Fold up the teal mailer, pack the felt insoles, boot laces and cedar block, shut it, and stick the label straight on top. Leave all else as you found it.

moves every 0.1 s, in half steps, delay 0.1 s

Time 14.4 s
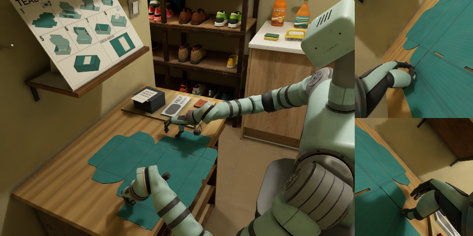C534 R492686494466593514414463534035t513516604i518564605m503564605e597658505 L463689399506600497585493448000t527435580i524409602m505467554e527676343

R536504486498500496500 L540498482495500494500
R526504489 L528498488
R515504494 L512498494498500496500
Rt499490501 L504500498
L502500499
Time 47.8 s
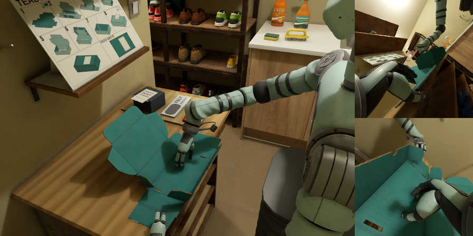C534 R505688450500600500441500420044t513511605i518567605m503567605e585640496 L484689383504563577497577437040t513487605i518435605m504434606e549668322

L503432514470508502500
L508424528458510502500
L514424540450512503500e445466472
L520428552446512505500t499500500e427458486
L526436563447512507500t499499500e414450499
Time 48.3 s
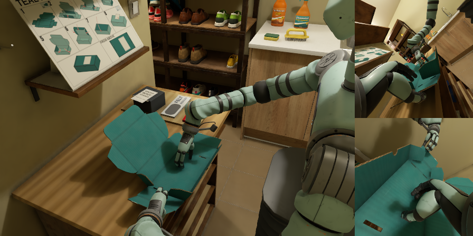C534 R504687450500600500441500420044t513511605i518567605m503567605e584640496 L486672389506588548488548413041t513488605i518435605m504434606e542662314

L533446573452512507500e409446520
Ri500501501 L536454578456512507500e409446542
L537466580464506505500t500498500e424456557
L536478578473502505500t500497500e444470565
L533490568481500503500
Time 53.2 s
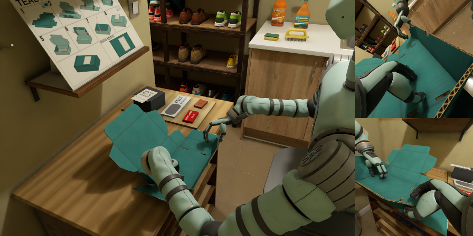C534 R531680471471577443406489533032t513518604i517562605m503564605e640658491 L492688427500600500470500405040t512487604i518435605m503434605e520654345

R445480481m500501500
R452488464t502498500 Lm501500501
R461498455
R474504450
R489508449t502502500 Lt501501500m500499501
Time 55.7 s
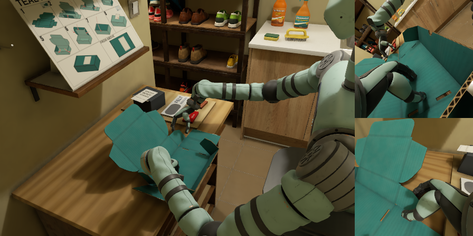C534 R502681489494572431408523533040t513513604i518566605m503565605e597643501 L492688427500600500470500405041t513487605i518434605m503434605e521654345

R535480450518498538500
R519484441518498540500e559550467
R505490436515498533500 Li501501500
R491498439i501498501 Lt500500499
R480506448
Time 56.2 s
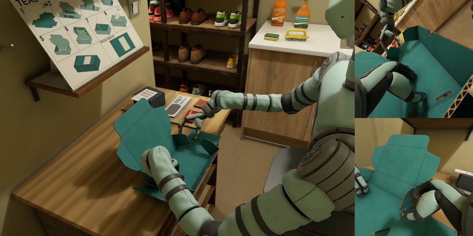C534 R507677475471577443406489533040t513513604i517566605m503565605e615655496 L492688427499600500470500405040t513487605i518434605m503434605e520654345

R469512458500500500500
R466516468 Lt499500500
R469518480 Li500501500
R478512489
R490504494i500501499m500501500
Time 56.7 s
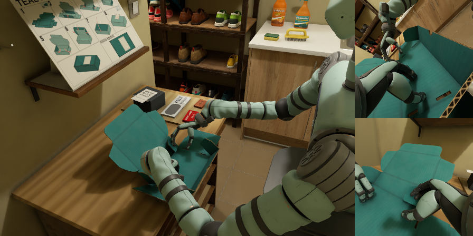C534 R499681467471577443406489533039t513513604i518565606m503565605e608658490 L492688427500600501470501405041t513487604i518435605m504434605e521654345

R497500499
Lm500499501
hold
Lt499499501i499501501
R504494503t500503500i499497500m500498500
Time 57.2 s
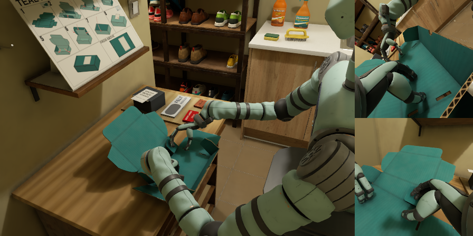C534 R499682466471577443406489533040t513513604i518565605m503565605e607658489 L492688427500600501470501405041t513487604i518435605m503434605e521654345

R528478524t500505500m500499500
R554460548t501519496i499489498m500494498 Li499501500
R566454558500498500500t503533489i499479495m500489497 Lt499500500
R566456558502496504500t504535485i500476492m500486496
R566468554510488515500t499488503i501507502m500502502e573478532 Li500501499
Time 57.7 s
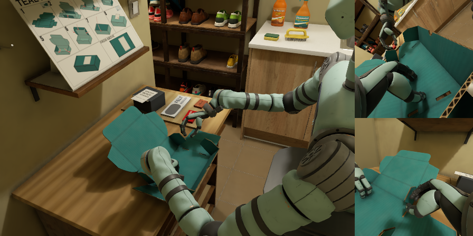C534 R511674477470577443406488532005t514536599i517550602m503557603e616655497 L492688427500600500470500405040t513487605i518435606m503434606e521654345

R568482548517476527500m500507503e580482519
R570498545526464541500e581492503 Lm500499500
R570512545534458552500e569514478 Li500499500
R573522545537454558500e550534454
R574526543538454559500e530538449
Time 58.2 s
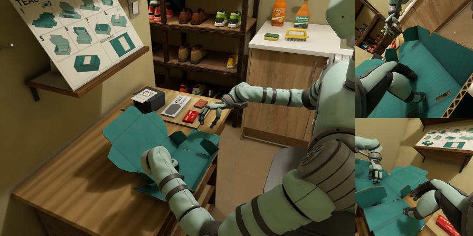C534 R530673490459577452412452498030t513518605i518561605m503561605e637652499 L492688427499600500470500405040t512487605i518436605m503434605e521654345

R567532537534458557500e509532457 Lm500500501
R556542530526464550500
R533558517513476538500 Li500498501m500501501
R510568502501488524500
R489556479496496513500
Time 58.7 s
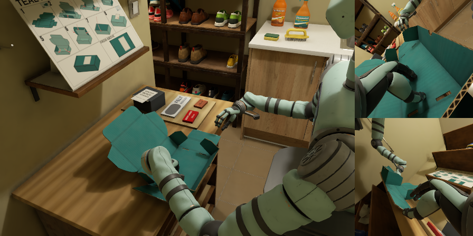C534 R544687498439564453449423461031t513517605i518561605m503561605e636661487 L492688427500600500470500405040t512487605i517436605m503434605e521654345

R473536462 Lt500499499
R468516456498500501500 Li501497500
R471502457
R482486473503500496500 Lt500499500i501496500
R493470490507500492500 Lm500501500
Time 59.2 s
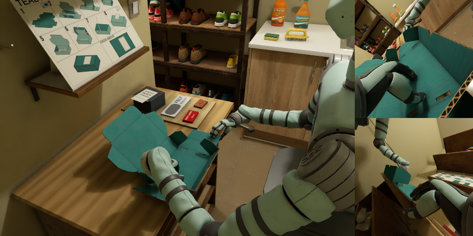C534 R538691488438562452451422462031t513517605i518561605m503561605e632665481 L492688427500600501470501405040t513487604i518435605m504434605e521654345

R493450495514496484500
R490432489520492474500
R484424477528490467500
R475424465533488463500
R471428452536488461500 Li500496501
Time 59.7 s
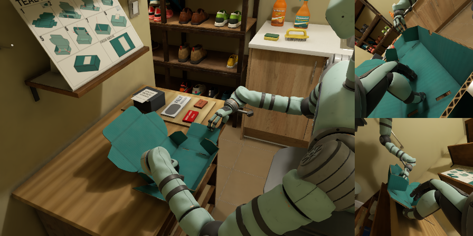C534 R535676485457582462439443445032t513516605i518561605m503561605e635658492 L492688427500600501470501405040t513487604i518435605m504434605e521654345

R465434441537488463500 Lt500498501
R461444430536488465500
R459454425533488467500
R459466425527494475500t500503499 Lm500501501
R459478425522498482500e401474491
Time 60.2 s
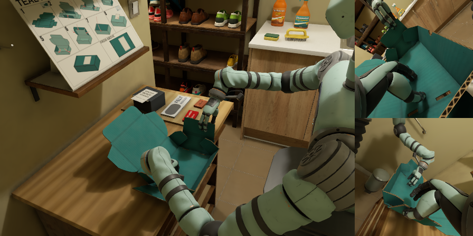C534 R525662467493600493433490426033t513516605i518561605m503561605e609636511 L492688427500600500470500405039t513486605i518434606m504435605e521654345

R464490431513500486500e418490477
R470498441507500492500
R479502459 Lt499500500i499496500
R489502479t500503500
R504490512
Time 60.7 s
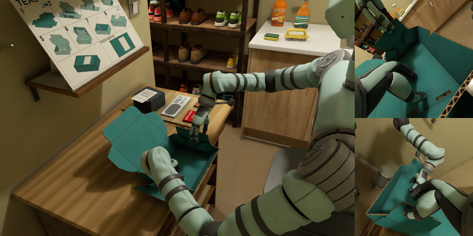C534 R518661454500600501433500426032t513516604i518561605m503561605e594634506 L492688427500600501470500405039t513486605i518434606m504435605e521653345

R516478544
R518464561
R506454569497504499500 Li500498500m500499500
R472458571487528500500
R440468572477554503500t500499500e505500502 Li500499500
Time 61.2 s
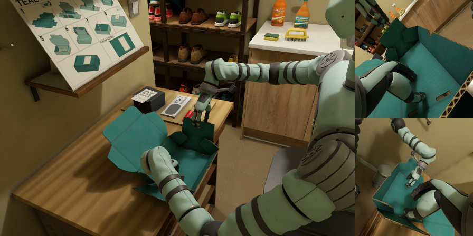C534 R520653468499600498430498429030t513519604i518561605m503561605e600629512 L492688427500600500470500405040t513487605i517433605m503435605e521654345

R426474574472566503500e498508496
R424476575471568504500t500498500e491506496 Li501500500
R425476573471568504500e486504494 Lt499500500
R425474573472568503500e479500490
R426478570472566503500 Lt499500500
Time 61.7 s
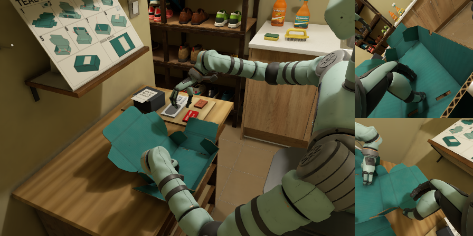C534 R501646488488596474403483485031t513517604i518561605m503561605e598629512 L492688427500600500470500405040t513487604i518433605m504435605e520654345

R428484560471560504500 Li501501500
R425498543468550503500
R423514526464538501500
R423532508459526499500
R421544496457518500500 Li500502501m499498501
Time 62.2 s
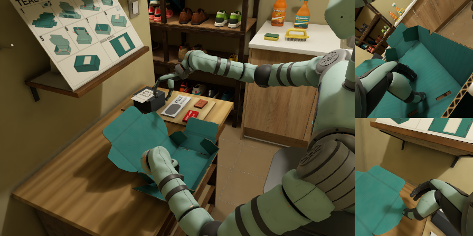C534 R480645501471584453407487534032t513517604i518561605m503561605e587628506 L492688427500600500470500405041t513487604i518433605m504435605e521654345

R422548489457514500500
R428546488460512501500
R455530487475508499500 Li500502500
R484512490491502500500
hold
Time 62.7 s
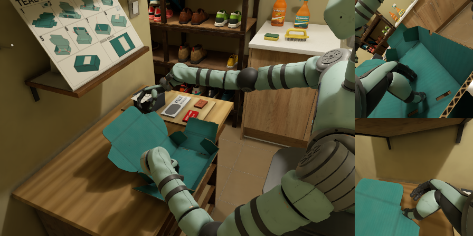C534 R464655499466564432411500545032t513517604i518561605m503561605e568624491 L492688427500600501470501405041t513487604i518433606m503434605e521654345

R501500497 Li500503500
hold
hold
R500498496 Li500503500
R502498495 Lm501498501
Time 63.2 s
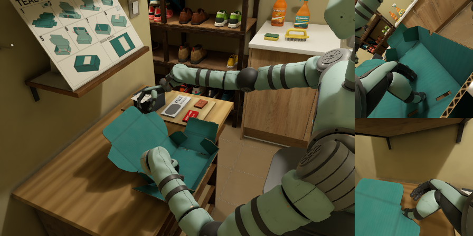C534 R463655499465564432411500545032t513517604i518561605m503561605e567624491 L492688427500600501470501405041t513487604i518433606m503435605e521654345

Lt499500501
hold
Li500504500
Lm500498500
R494498485502500499500t500505500i500495500m500495500
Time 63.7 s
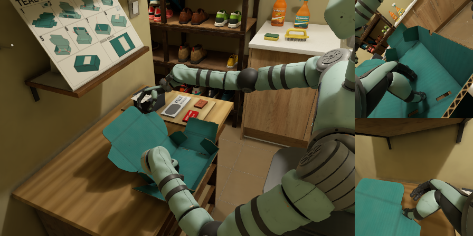C534 R464655499465564432411500545032t513517604i518561605m503561605e567624491 L492688427500600500470500405040t513487605i518434606m504434605e521654345

R482496457505500497500 Li500503499
R486482433515498490500i500495500m500495500
R508458419533494476500t500504500i500495500m500495500 Lt499499499
R531448412545490465500t500503500i500495500m500495500 Li500499500
R545448409552490457500t500503500i499500500m500495500 Li500498501m500501501
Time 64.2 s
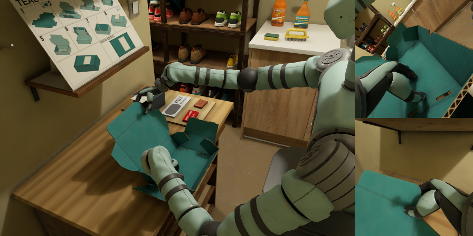C534 R463650484477579443410504543020t513522604i518555605m503555605e568624491 L492688427500600500470499405039t513487605i518437605m504432605e520654345

R550456413556492455500t500498500i500501500m500494500 Li500497501
R550468422554494456500i500502500m500495500 Li500496501
R546476438546496463500m500494500 Lm500502501
R537484458533498472500t500501500i500499500m500498500 Li500495501
R526492475519500481500t500508499i500495499m500498499
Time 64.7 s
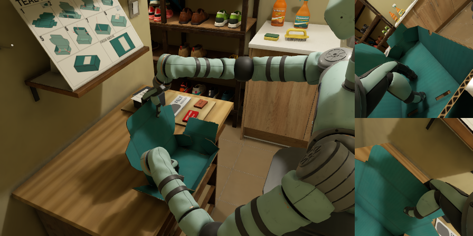C534 R477642464512598485412518543018t513521604i518555605m503548606e561611489 L492688427500600501470501405040t513487604i518437605m504432605e521654345

R511496490509500491500t501516496i499490497m500497497 Lt498500501m500503501
Rt502520493i499487495m500494496 Li500494500m500504500
Rt502515494
Rt501510496i500494498m501494498 Li500495500m500504500
hold
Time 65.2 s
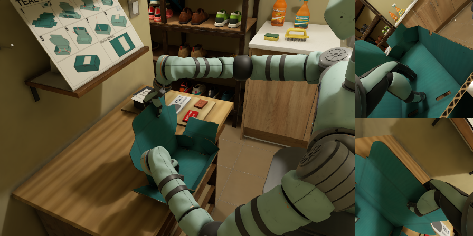C534 R479642463518598491413520545000t514534601i517546602m503546604e559609486 L492688427500600500470500405042t513487605i518432605m503433605e521654345

Rm501493498 Li500499500m500504500
Rt501511496i500493498m500492497
Li500500499
R501498502t501512496 Lt499500500i500501500m500504500
Rt501513495m500492496 Lm500504500
R501498502i499493497 Li500502500
Li500502500
Li500503500m500504500
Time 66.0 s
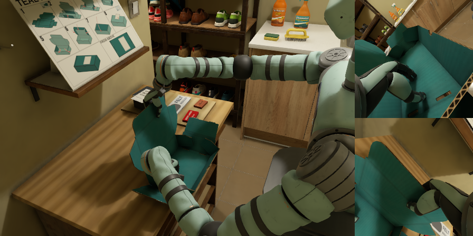C534 R479641463518598490413520544000t514534602i517544603m503544605e559609486 L492688427500600500470500405041t513487605i518433605m503434605e521654345

Lt499503500i500499500m500501500
R502504499 Lt499510499i500492500m500494500
R503510496 L500512496t499518499i500484499m500486500
L500508496t499523499i500480499m500481500
L501500497t499521498i500479498m500481500
R502508499 L501464497t500515497m500484499
L498422492t501509498i500501501
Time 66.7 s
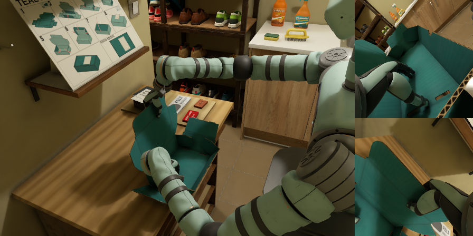C534 R479642462518598491413520545000t513534602i517544603m503544604e559609486 L492688427500600500470500405073t512503605i518415604m503420605e521654345

L497404490t501497500i500506501m500502500
L500408487502498499500t501492502i500507502m500506501
L501426477507488496500e487484475
L502446465513476491500t500495501
L506468450522462486500
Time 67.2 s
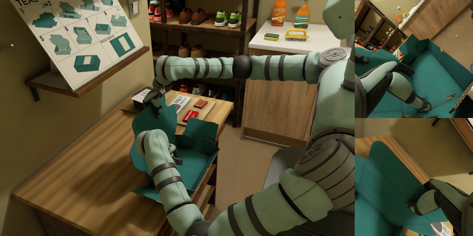C534 R479642462518598491413520545000t513534602i517544603m503544604e559609486 L491667423500600503474503403076t512505604i518418605m503417605e514647339

L506486438529450483500m500501500
L509496435531444482500e584556427
L510502436531444482500e599558440
L510504441533444481500e608554453
L511504443533444481500e616550467
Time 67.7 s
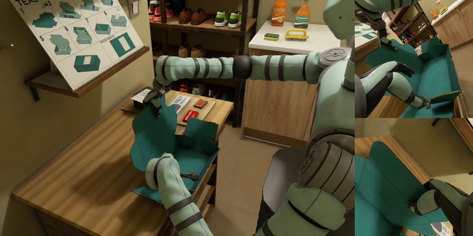C534 R479642462518598491413520545000t513534602i517544603m503544604e559609486 L493662408509595531521528406072t512503605i518419606m503418605e531658320

L510502445532442483500e621544485
L507500449532442483500e623538502
R504508498 L508500451533442481500e626532520
L506502450533440481500
L502508447529446483500e605510520
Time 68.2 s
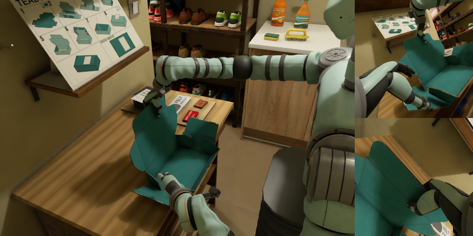C534 R479642462518598491413520545000t513534602i517544603m503544604e559609486 L494662394499579561570544444072t512503605i518419606m503418605e564669316

L498516449525456487500e577496492
L493532447516472492500e548486466
L492546450507486496500e529484460
L499556471504494498500e524488476
L512558501
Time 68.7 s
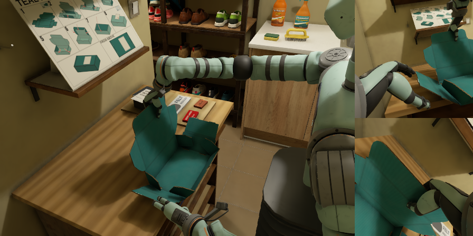C534 R479642462518598491413520545000t513534602i517544603m503544604e559609486 L493669380484567572589542480072t512503605i518419606m503418605e583668312

L528534537502496504500e533504528
L539502566502494508500e536508544
L540484574504492512500e539506550
Rt501513495i500494498m501491496 L537482571506488515500e542504555
L530484563504486516500
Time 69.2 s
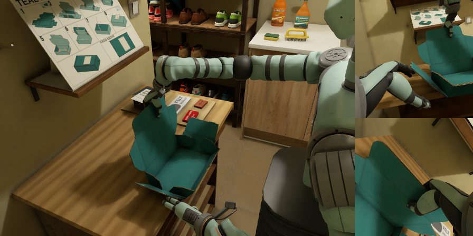C534 R479642462518598491413520545000t513534602i517544603m503544604e559609486 L501675393475563573587548487072t512503605i518418606m503418605e595669322

L524486560499486516500
R511506494502500504500 L512488559499488516500i500500499e526496563
R521504489505500509500 L500488556500494518500e496502536
R528504485506500512500 L489490548502502521500e466512504
R532504483507500514500 L482494543502510521500t501500500
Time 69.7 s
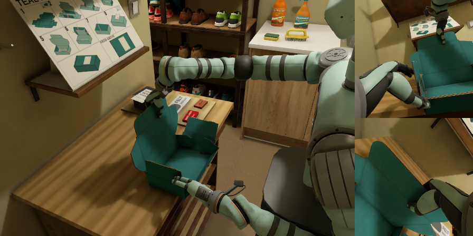C534 R481641461514599493412516545000t513533602i517544603m503544605e560610488 L504672407459558571579561497072t512503604i517419605m503418605e601668336

R537504481509502518500 L485496537495516512500i501500500
R541504479511502521500 L494500532486516498500
R531506486507500514500 L500500522488510495500i502501501
Lt502497501i502501501
Lt502496501
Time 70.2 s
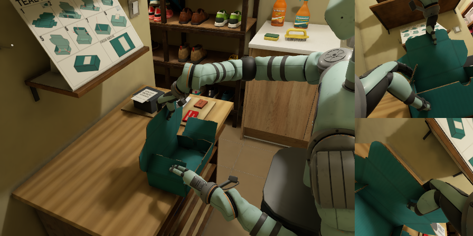C534 R489641457498600501411497546000t513533603i517544603m503544605e566614494 L502671416462558572574566485075t512506604i517418604m503418605e590672334

Lt502495501
R504506498 L499498503499500498500t502495501
R505506497500500500500 L497502515492504493500t502495501
R507508496 L495506530482508487500t502495501i502502501e470506520
R507508496501500502500 L497512533473508483500e458508519
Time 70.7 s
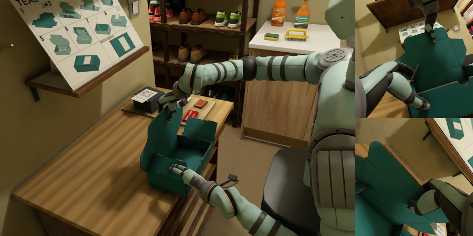C534 R489641457498600502411497546000t513533603i517544603m503544605e566614495 L502672418464561571575564483074t512505604i518417605m503418605e589672336

R506508495 L497514529469506480500t503494501i501502501e450508517
R506508495501500502500 L498516522472504481500e452506516
R506508495 L499518516473502483500e457502513
L499518512476500488500i499500500e466500513
R501506497500500500500 L500514504477498490500t501495501e471500513
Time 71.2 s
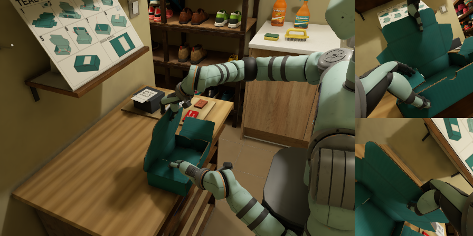C534 R491641457496600503411495546000t512533603i517543603m503544605e567615495 L502676424478581554582545465072t514503604i519419606m503417605e578674340

L501502497467504476500t500496501m500502501e439500516
L503486492457514461500t499497500i499499499m500503500e397494524
L501476488447534458500m500504501e357476524
L495474487440552463500t498503499m499505500e328452515
L487478484444568479500m499505501e332434493
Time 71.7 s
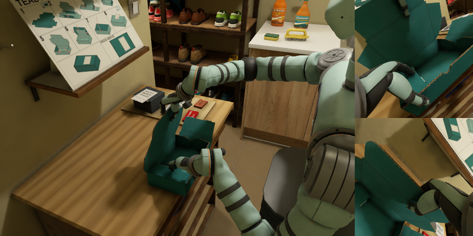C534 R491641457495600503411494546000t512533603i517543603m503544605e567615495 L503676423504597523583509444069t514499605i518419605m504416605e555671346

Rt502515494 L482484482456578493500t499504500e375438488
L488492486477554499500m499504501
L496496493493520499500
hold
hold
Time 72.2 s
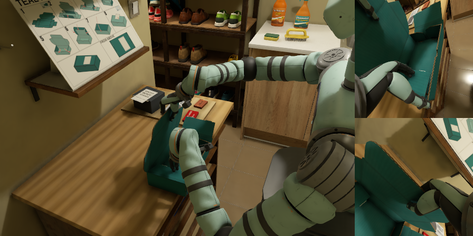C534 R491641457495600503411494546000t512533603i517543603m503544605e567614495 L500673419512598485547481414072t513503605i517418605m503419606e529660345

R499508498500498500500 L492500502492536502500t500499500i500503501m500503500
R499508498500494500500t504524488i500490495m501488493 L480502506488572504500t500496500i500506501m500505500
R498508501498494501500t505529484i500486493m501486492 L471504506500586504500i500505500m500505500e471476508
R498508501500494500500t505529483i500485493m501485492 L468506503516586501500t500496500m500505500e488490506
L470510502529580496500t500497500i500502500m500505500e494496505
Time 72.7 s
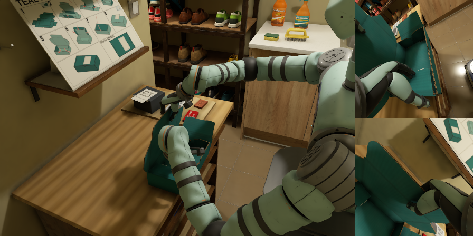C534 R491641457494600503410494543000t513533603i517543603m503543604e568615496 L496673420501598479506479402063t513500605i517423606m503425605e523655347

Ri500485492 L475514504535568493500t500497500i500504500m500505500e497498508
R500508500 L503522505519538497500t500497500i500505500m500505500
L529530508499512503500t500497500m500505500
L524526503493502504500t500497500i500504500m500505500
L510518497t500497500i500504500m500505500
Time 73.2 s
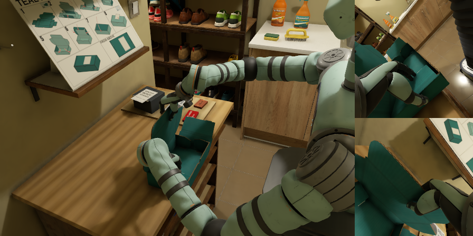C534 R490641457494600503409493541000t513533603i517543603m504543605e568615496 L494678422498600497459497409053t513496605i517428605m503433605e524656348

L502514495t500501500i500505500m500505500
L500512496i500505500m500499500
L498510496i500505500
L497506495i500505500
L497504495i500505500
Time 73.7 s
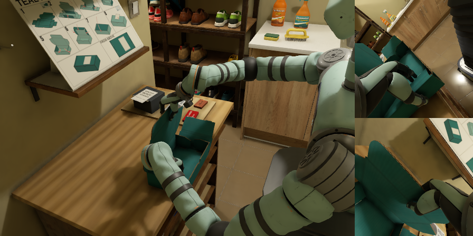C534 R490641457494600503409493541000t513533603i517543603m504543605e568615496 L495682421498600496459495409049t513496605i517435605m503435605e525657347

L499502494t500493500i500505499m500503500
L499500494
L497498495i500505499
L497498495t500495500i500506500m500504500
L499498494t500496500i500507500m500505500
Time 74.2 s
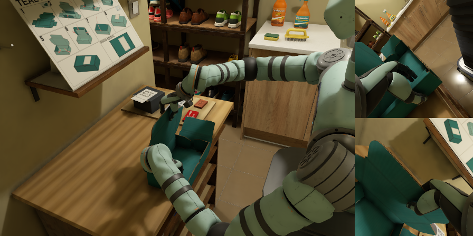C534 R490641457494600503409493541000t513533603i517543603m504543605e568615496 L495683420498600496459495409042t513491605i517437605m503436605e526658347

Lt500495499i500507499m500505499
L498498496t500495499i500508498m500506499
Lt500495499i500508498m500506499
Li500507499
Lt500495500
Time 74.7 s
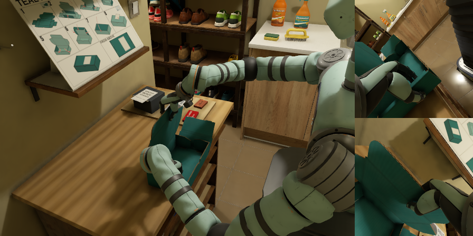C534 R490641457494600503409493541000t513533603i517543603m504543605e568615496 L495683419498600496459495409031t513486604i518442605m503441605e526658346

Lt500493500i500506500m501503500
L498496496t500491499i500507499m501504500
L497496490t500490498i500509498m500505499
L497498490t500488498i500510498m500506499
Lt500489498i499510498m500506499
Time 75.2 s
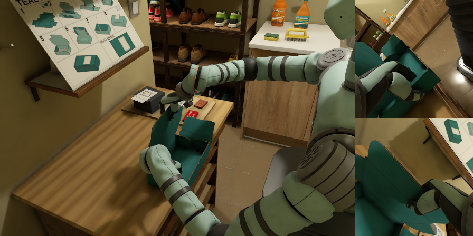C534 R490641457494600503409493541000t513533603i517543603m504543605e568615496 L494683418498600496459495409023t513482604i518446605m504445605e525658345

L500496496509500495500t501490498i499511497m500506499
Rt505529483i499486493m501486491 L497496490524500490500t501488497i499512496m500507498
L496496488531500486500t501486497i500513496m500508498e524516490
L497496490534500487500t501486496i500514495
L498496492534500487500t502486496i499515495m501509497
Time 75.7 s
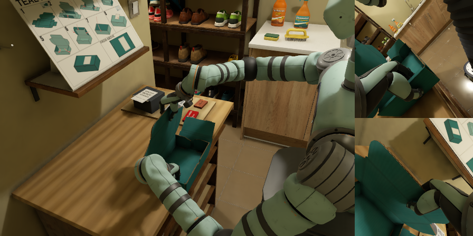C534 R490641457494600503409493541000t514533603i518543603m503543604e568615496 L493683417505599510459511410017t513478604i518449606m503448606e528660343

L499496494531500486500t502485496i498515494m501509496
L499498494528500488500t502484496i498516494m500509496
L499500494526500489500t502483495m500510495
L498500496518500491500t503482494i500517493
L500500500
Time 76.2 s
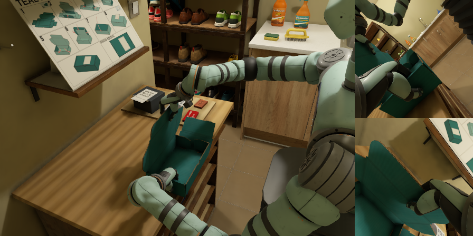C534 R490641457494600503409493541000t514533603i518543603m503543604e568615496 L493683416516592537462540417015t512477604i516449606m503449606e533663342

Lt504482494i500519492m501511494
hold
Li500518492
L504498503t501492498i500508497m500505498
L505496504t499500500i499500500m499500500
L506496508486500507500t499501500i498498500m499498500
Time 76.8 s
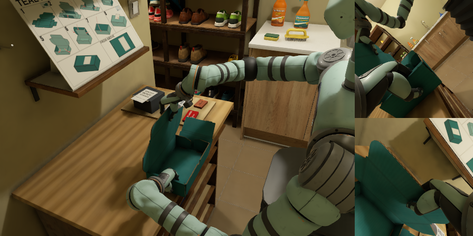C534 R490641457494600503409493541000t514533603i518543603m503543604e568615496 L493683416518590539463543418015t513477603i520450606m504449606e533663342

L506496512460500518500t500501500i499497500m500497500e480490508
L507500514445500524500t500500499i499498500m500497500e467480515
L506502515439500525500t501501500i499497500m500496500e460472518
L503500510457500518500t501501500i499497500
L501498502484500508500i500497500m500497500
